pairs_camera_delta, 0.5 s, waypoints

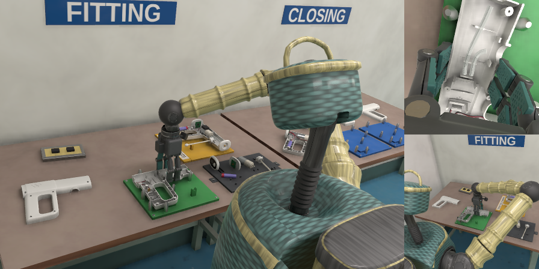R -121 136 1425, -9 90 42, 53 40 -74, 63. Camera 791, 12 -89 -44

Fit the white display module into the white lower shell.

position x=+0 y=-5 z=-3 rotation rx=-0.1 ry=+0.4 rz=+0.3 grip=+12
